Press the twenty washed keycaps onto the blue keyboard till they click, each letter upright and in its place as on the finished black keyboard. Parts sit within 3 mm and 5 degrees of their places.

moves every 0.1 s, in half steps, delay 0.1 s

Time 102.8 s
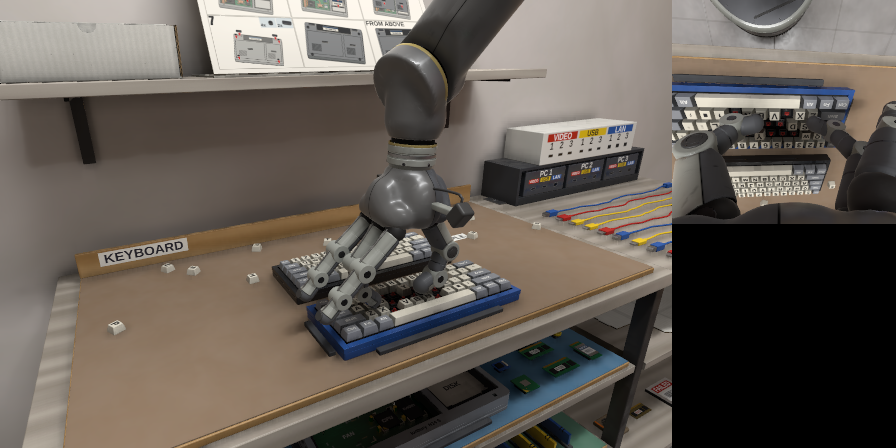C519 R516572379494600497412493454060t500460666i530625657m500543672r470624657e575434338

R469486485495500509500t500496503
R480492491497500505500t500499500
R491498495498500502500t500502498
Rt500501499
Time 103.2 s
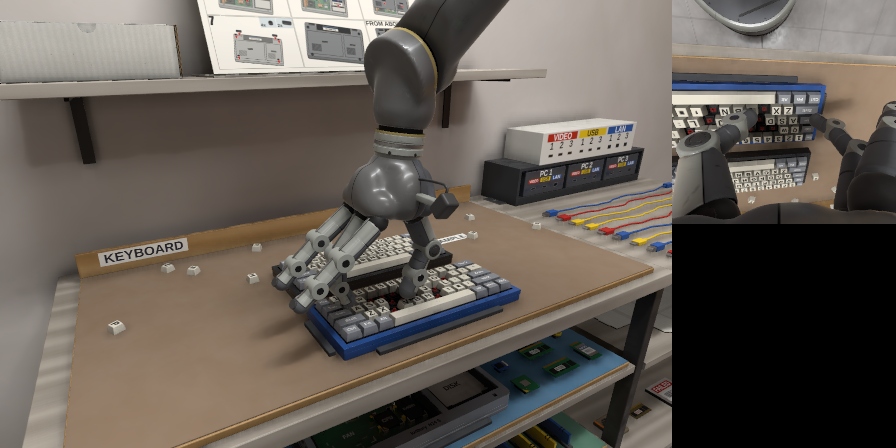C519 R509569376488599494412487454072t500451675i530625657m500546677r470624657e575433337

R502506500
R500512500
R500522500
R500530500
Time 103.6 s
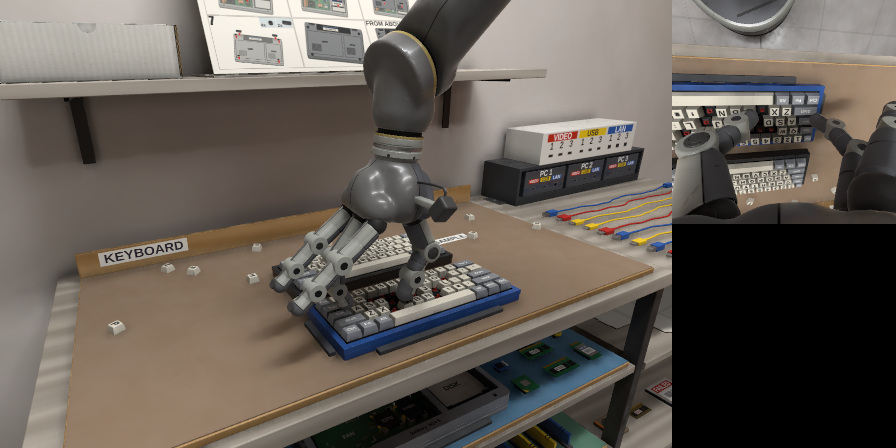C519 R509570376488599494412486454070t500452674i530625657m500546677r470624657e575434339

R498538498
R496540499
R495540497495498507500t500496503
hold
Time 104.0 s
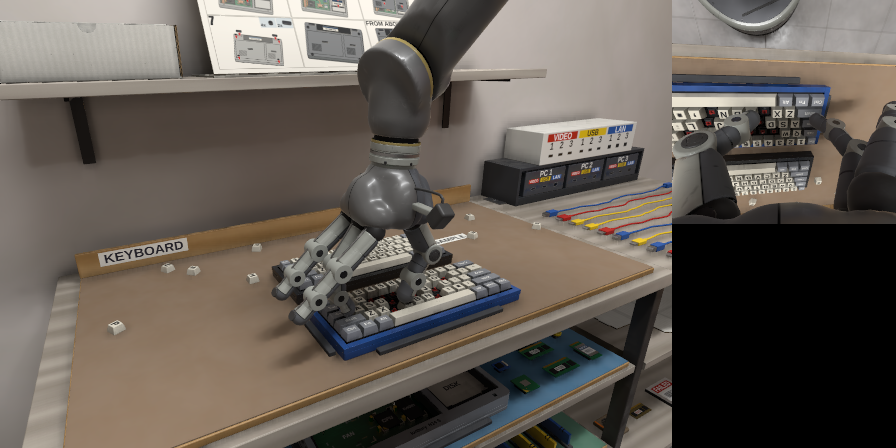C519 R509572376491600496412491454067t500455672i530625657m500546677r470624657e573434339

Rt500495504
Rt500494505
R496530499t500493505
R498502498t500493505
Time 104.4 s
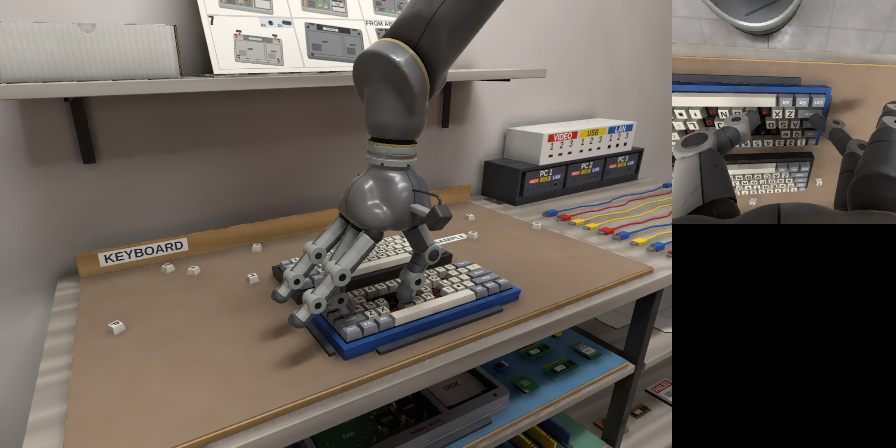C519 R509572376493600497412492454068t500455673i530625657m500546677r470624657e572434338

R498474498t500499498m500496494
R500470500t500508489m500488483
R502480502t500512483m500488485
R510494513t500511486m500490491
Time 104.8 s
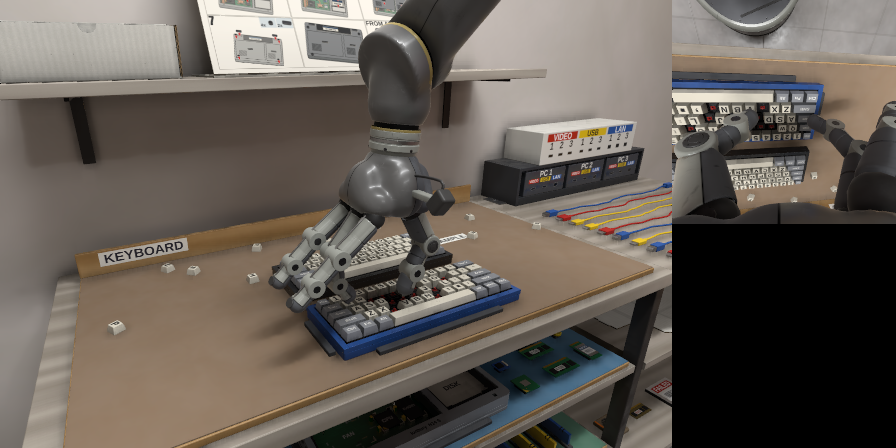C519 R509567376489599494412487453055t500458669i530625657m500536665r470624657e576432336

R526500526498504502500t500508492m500490498
R550502549498512500500m500487499
R570504572499518496500t500503500m500494500e528510524
R584508586499524496500t500504501m500494499
